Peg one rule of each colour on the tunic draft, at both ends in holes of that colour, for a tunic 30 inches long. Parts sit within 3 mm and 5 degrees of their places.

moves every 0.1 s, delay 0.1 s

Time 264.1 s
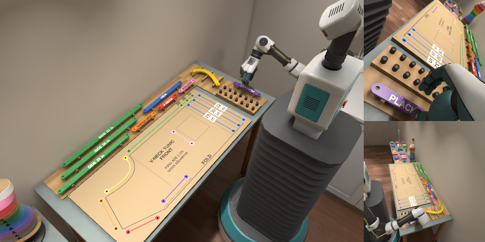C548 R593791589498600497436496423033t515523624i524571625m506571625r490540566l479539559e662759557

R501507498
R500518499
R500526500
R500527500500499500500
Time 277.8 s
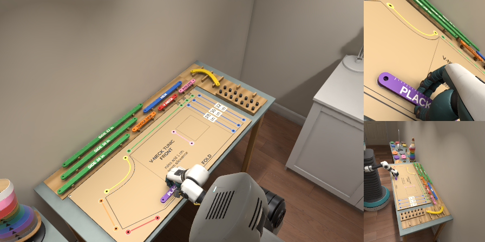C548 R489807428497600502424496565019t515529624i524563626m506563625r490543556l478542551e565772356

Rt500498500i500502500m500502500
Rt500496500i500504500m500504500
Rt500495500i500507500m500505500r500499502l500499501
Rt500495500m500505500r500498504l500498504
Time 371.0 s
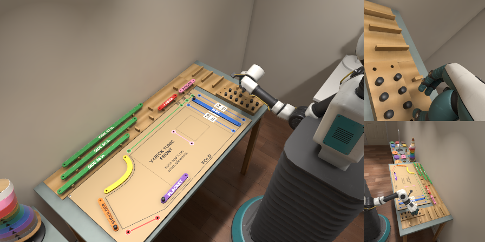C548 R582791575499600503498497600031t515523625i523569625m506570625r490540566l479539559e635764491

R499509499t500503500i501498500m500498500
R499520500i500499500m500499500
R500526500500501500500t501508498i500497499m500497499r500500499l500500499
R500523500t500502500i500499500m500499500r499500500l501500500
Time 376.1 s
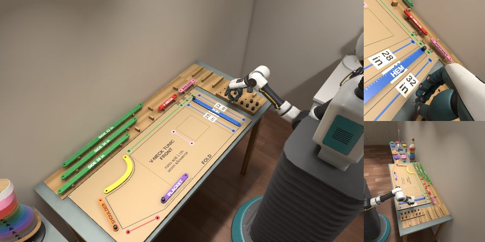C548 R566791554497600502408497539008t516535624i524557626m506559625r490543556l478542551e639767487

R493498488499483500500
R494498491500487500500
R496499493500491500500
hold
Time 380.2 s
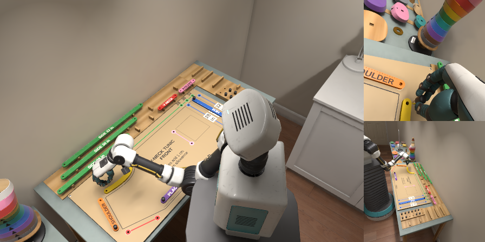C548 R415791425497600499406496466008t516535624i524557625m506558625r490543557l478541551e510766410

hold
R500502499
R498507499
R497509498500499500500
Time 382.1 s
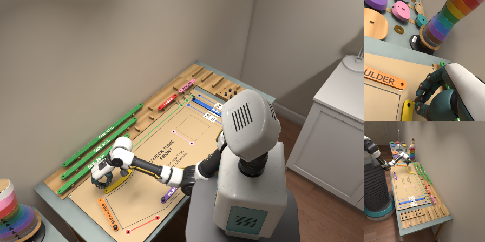C548 R413795424497600499406496465008t516535624i524557625m506559626r490543556l478541551e509765410

R501503499
R501504499
R501504499
R500504499
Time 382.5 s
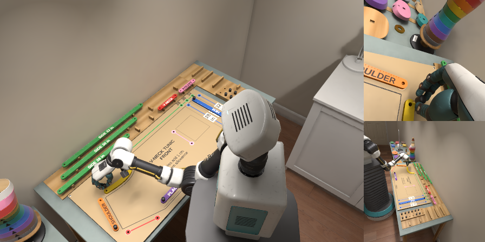C548 R413796424497600499406496465008t516535624i524557625m506559626r490543556l478541551e510766410

R500504500
R500504500
R501504499
R501504499
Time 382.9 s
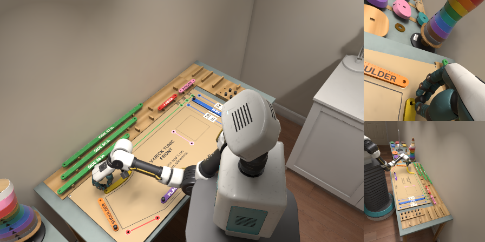C548 R413799425497600499406496465008t516535624i524557625m506559626r490543556l478541551e510766411

R501504499
R501504499
R501498499t501509497m500496498
hold
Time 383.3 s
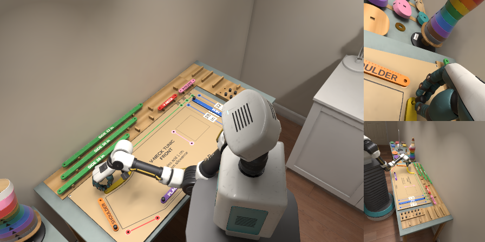C548 R413800424496600499406496465008t516535624i524557625m506558625r490543556l478541551e510766411

hold
Ri498494498
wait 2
R501501499
R501504499t502514496i498493498m500494498
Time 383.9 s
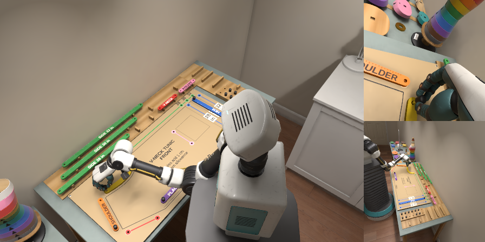C548 R413800425497600499406496465008t516535624i524557625m506558625r490543556l478541551e510766411

R502506498t502515495i498492497m500494497
R502509498t502517494i498491497m500493497
R502511498t502517494
R502513499
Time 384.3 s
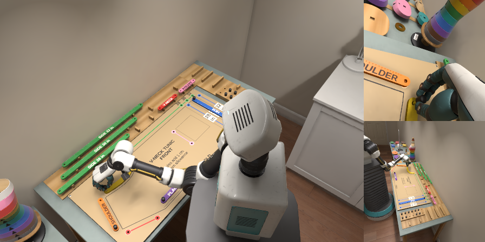C548 R413800424496600499406495465007t516535624i523557625m506558625r490543556l478541551e510766410

R502514499
R502514499
hold
R502509499
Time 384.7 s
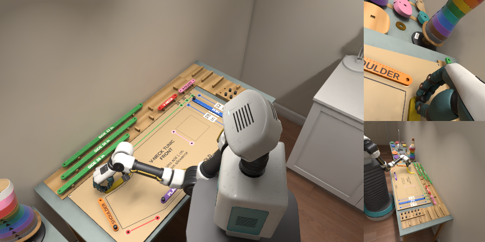C548 R413803424496600499406495465007t516536624i523557625m506558625r490543556l478541551e511766410

hold
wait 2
R501504499t501509497i499495498m500496498
R501501499t499500500i500499500m500499500
R501496499t500498500i500502500m500502500
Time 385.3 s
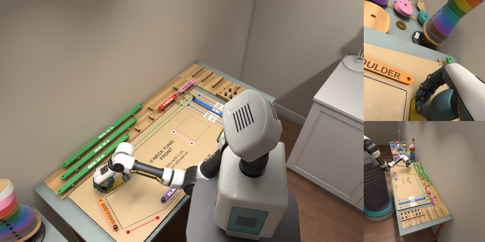C548 R413803424496600499406495465007t516536624i523557625m506558625r490543556l478541551e511766410

R501491499t500496500i500504500m500504500
R501484499t500496500i500505500m500505500
R501480500
R506485503i500503500r500498502l501499502
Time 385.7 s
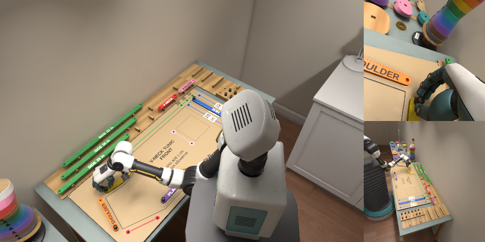C548 R413801424497600499406496465015t516532624i523561625m506562625r490543556l478541551e511766410

R510492507t500499500i500502500m500501500r500499504l500499503
R510498508m500501500
R507499506t500499500r500497504l501499505
R504499503r500499505l501499504
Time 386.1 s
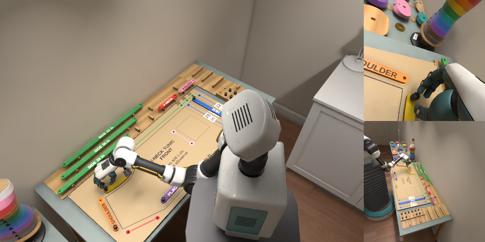C548 R416797427497600499406496465019t515530624i524564626m506564625r490542560l478540554e512767412

Rr500499505l501499504
hold
Rl500500502
Rr500500501
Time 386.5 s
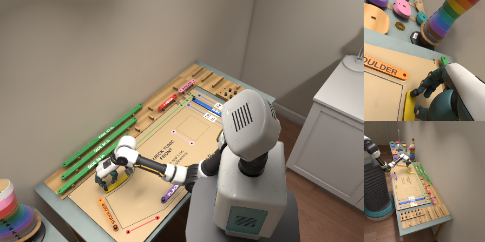C548 R417797428497600499406496465020t515529624i524565626m506565625r490540565l479539559e513767413

R500500499
R499502499
R499504499
R500505499
R501505500
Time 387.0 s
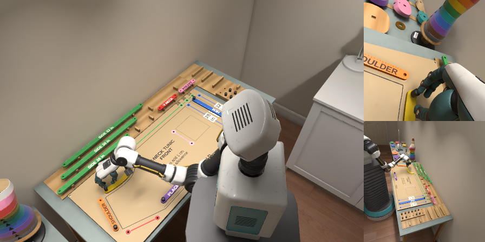C548 R417799428497600499406496465020t515529624i524565626m506565625r490540566l479539560e513767413

R502505500
R503508500i500501500
R503510500
R503512500
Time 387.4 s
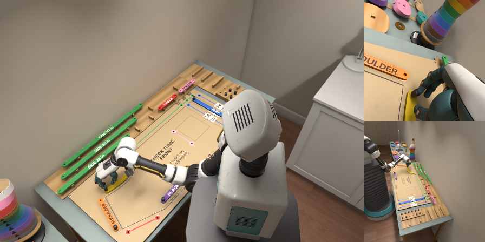C548 R416799428495600498406495465020t515529624i524564625m506565625r490540566l479539560e513767414

R503513500i500503501
R503512500i501505502
hold
Ri501505502
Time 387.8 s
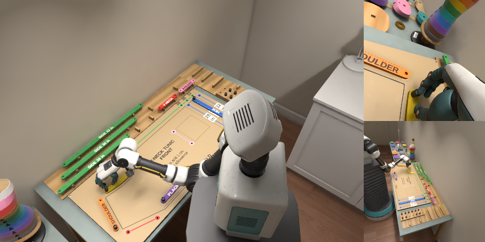C548 R416801428495600498406494465019t515529624i523562624m506565625r490540566l479539560e514768414

Ri500505502
Ri500506502
R503508499t500494500i500512502m500506500
R502499499i500514502
R501490501i501515502
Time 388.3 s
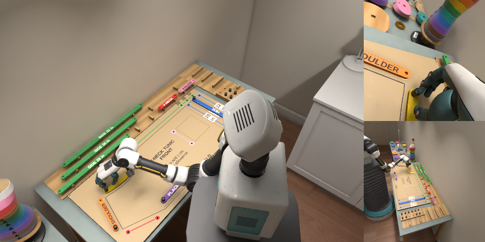C548 R417801428495600498406495465024t515527624i523565625m506567625r490540566l479539560e514768414

R497484509501505498500i501512501m500502500
R493483520501510499500i500499499
R491489529500515500500i500494499
R490495534500518500500i500493499
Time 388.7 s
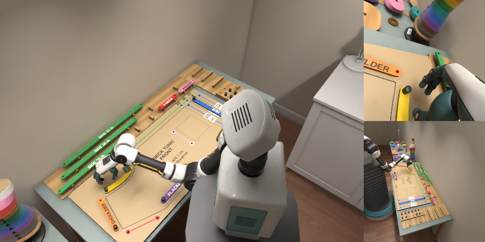C548 R415796433497600499404497473035t515523624i524576626m506571625r490540566l479539560e512767416

R489498535500519500500
R488498536501520500500
R488498535501520500500
R489498535501519500500
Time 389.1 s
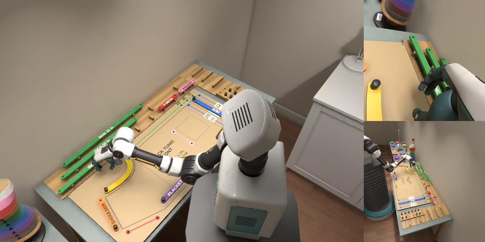C548 R411796446497600499400497496033t515523624i524571625m506571625r490540566l479539560e509765422

R489498535501519501500
R489498536501520501500
R489499535500520500500
R488498535500520500500
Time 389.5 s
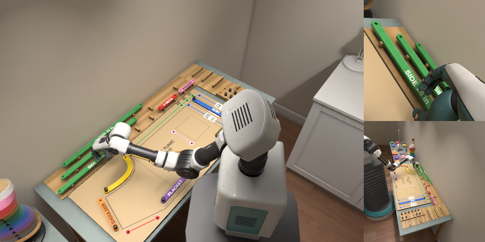C548 R406796462497600501404497526033t515523624i524571625m506571625r490540566l479539560e505761427

R489498535501520500500
R489498534501519500500
R490498533501518500500
R491498529501516500500
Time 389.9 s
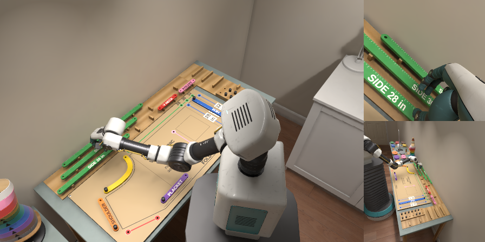C548 R401796476498600501414497551033t515523624i524571625m506571625r490540566l479539560e497755431

R494501521501512501500
R496503513501507501500
R499503505500503500500
R500500501
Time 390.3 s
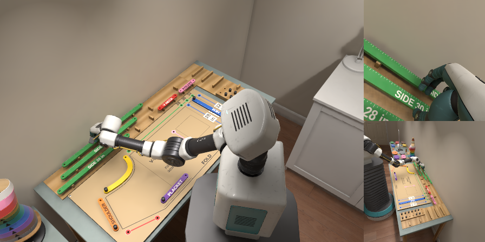C548 R398797485497600502422497563033t515523624i524571625m506571625r490540566l479539560e492749434

hold
R501498499
hold
R501502499
R501509499501500501500
R502515499
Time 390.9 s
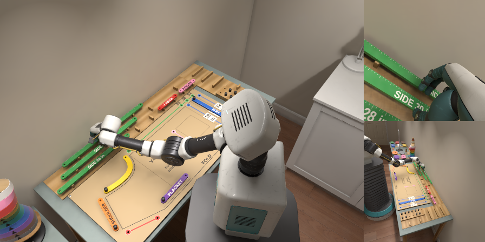C548 R398798485498600502422497563033t515523624i524571625m506571625r490540566l479539560e491748434

R502516499
R501511499
hold
hold
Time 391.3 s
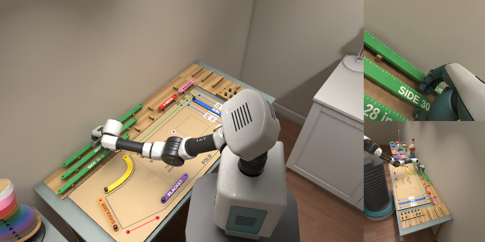C548 R398804485497600502422496563033t515523624i524571625m506571625r490540566l479539560e491749434

R501498499
hold
Rt500503500i500495500m500495500
hold
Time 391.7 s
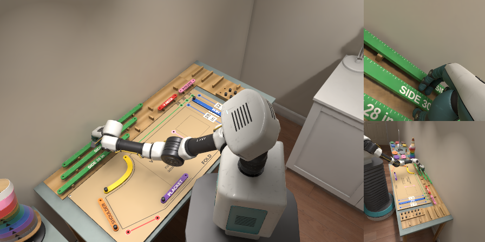C548 R398805485497600503422496563033t515523624i524571625m506571625r490540566l479539560e491749434

Ri500495500m500495500
Rt500503500i500495500m500495500
Rt500503500i500495500m500495500
Rt500503500i500495500m500495500
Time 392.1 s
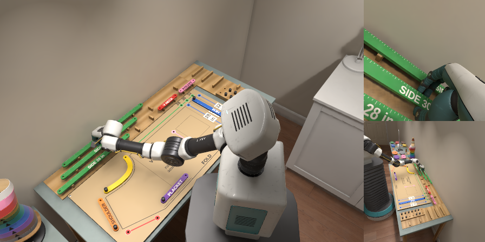C548 R398805485497600503422496563023t515527624i524564625m506564626r490540566l479539560e491749434

Rt499500500i500499500m500499500
Rt500506499i499498499m500498499r500500499l500500499
Rt501512497i499496498m500496497r500500497l501500497
Rt501515496i499494498m500494497
Rr500500497
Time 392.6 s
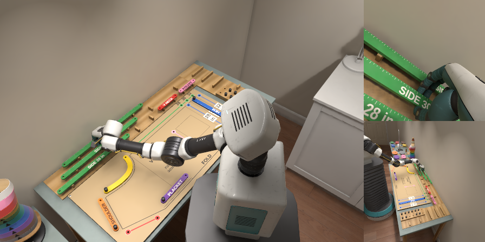C548 R398805485497600502422496563020t515528624i524563625m507563625r490540564l479539558e491749434

Ri499493498m499493497r500500497l501500497
hold
Rr500500497
R501496498m500493498r500500497l500500498
R501488498
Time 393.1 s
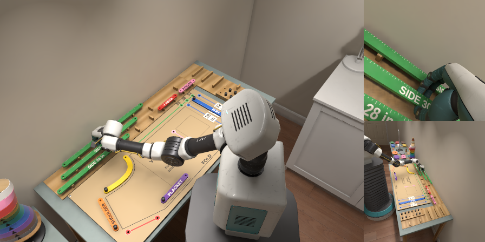C548 R398805485497600502422496563019t515528624i524562625m506562625r491540561l480539555e491749434

R501479499
R503471499t501514496r499501498l500501498
R506469498
R513473496500496500500
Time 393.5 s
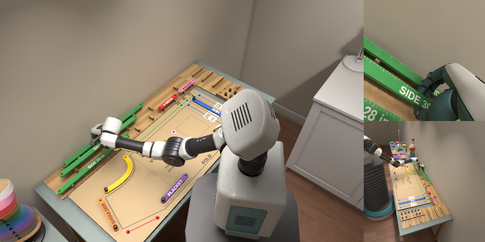C548 R398799485497600503422496563019t515528624i524562625m507562626r490540558l479540553e492750434

R521480495500491500500
R528489494500485499500r500502499l500501499
R530494493500483500500
R528497494500484500500
